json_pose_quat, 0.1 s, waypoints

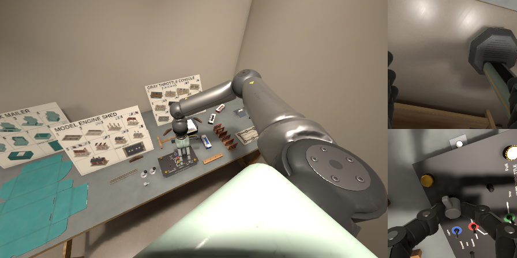R 500 -230 66, 0 -2 -100, -92 39 -1, 11, tips 0 -15 144, 23 81 144, 0 14 146, -23 88 141. L 317 484 384, 0 0 -100, 0 -100 0, 126, tips 0 76 145, 23 -74 147, 0 -74 147, -23 -74 147. Base. Head -34 49. Camera 119 -43 744, 54 -37 -75, -57 -82 0
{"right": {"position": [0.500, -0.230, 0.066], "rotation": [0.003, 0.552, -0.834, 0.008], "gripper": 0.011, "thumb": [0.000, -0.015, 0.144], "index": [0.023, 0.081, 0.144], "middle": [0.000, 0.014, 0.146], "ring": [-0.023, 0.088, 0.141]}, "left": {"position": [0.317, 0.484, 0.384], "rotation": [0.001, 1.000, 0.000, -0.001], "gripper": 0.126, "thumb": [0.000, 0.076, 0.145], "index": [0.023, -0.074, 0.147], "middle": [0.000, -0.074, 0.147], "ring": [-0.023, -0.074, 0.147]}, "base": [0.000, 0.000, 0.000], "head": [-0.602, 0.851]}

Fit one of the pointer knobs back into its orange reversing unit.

{"right": {"rotation": [-0.020, 0.556, -0.831, -0.015], "gripper": 0.000, "thumb": [0.000, -0.004, 0.140], "index": [0.023, 0.082, 0.144], "middle": [0.000, -0.003, 0.139], "ring": [-0.023, 0.089, 0.140]}, "left": {"position": [0.318, 0.484, 0.383]}, "head": [-0.598, 0.851]}
